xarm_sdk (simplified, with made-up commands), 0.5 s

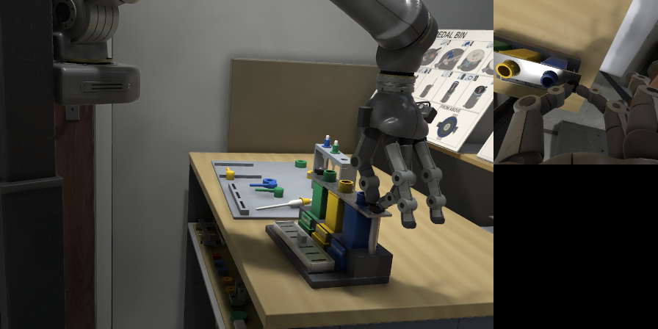R 289 -656 982, 0 0 -100, -21 -98 0, 6, tips 0 -19 173, 30 97 175, 0 11 175, -30 96 176. Base. Camera -450 -1146 1234, 64 73 -24, 76 -65 6
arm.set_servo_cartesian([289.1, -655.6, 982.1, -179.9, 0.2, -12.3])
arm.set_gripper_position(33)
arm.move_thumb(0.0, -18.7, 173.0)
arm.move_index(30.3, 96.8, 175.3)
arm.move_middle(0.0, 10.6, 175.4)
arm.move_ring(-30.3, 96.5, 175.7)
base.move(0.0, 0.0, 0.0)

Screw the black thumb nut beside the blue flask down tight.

arm.set_servo_cartesian([292.1, -654.5, 978.7, -179.9, 0.1, -12.6])
arm.set_gripper_position(237)
arm.move_thumb(0.0, -36.7, 176.6)
arm.move_index(30.3, 123.9, 156.8)
arm.move_middle(0.0, 29.2, 178.4)
arm.move_ring(-30.3, 124.3, 156.9)
